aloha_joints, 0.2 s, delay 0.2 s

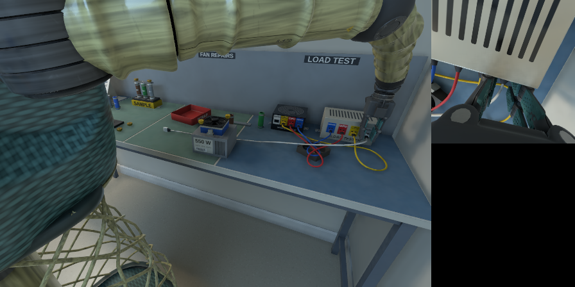R joints 98 36 35 44 135 64 -20, 939 -576 911, -1 1 -100, 24 -97 -1, 26. Torso joints 759. Base. Camera -29 -564 1318, 67 54 -50, 62 -78 -2
[1.712, 0.620, 0.610, 0.774, 2.355, 1.108, -0.347, 0.23, 0.759, 0.000, 0.000, 0.000]

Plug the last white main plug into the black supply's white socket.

[1.852, 0.666, 0.598, 0.970, 2.304, 1.118, -0.335, 0.23, 0.759, 0.000, 0.000, 0.000]
